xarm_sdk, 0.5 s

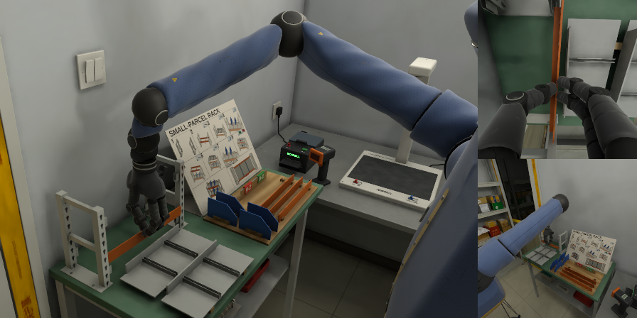R 808 75 87, 1 0 -100, -100 3 -1, 0, tips 0 -11 176, 15 8 177, -15 8 176. Base. Camera 150 787 769, 43 -79 -44, -86 -50 6
arm.set_servo_cartesian([808.3, 75.2, 87.1, -179.6, 0.0, -92.0])
arm.set_gripper_position(0)
arm.move_thumb(0.0, -11.3, 176.3)
arm.move_index(15.2, 8.2, 176.5)
arm.move_middle(-15.2, 8.2, 176.4)
base.move(0.0, 0.0, 0.0)

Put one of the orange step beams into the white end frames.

arm.set_servo_cartesian([814.9, 75.4, 79.5, -179.6, 0.1, -90.0])
arm.move_thumb(0.0, 7.7, 166.6)
arm.move_index(15.2, -8.0, 168.4)
arm.move_middle(-15.2, -8.0, 168.4)
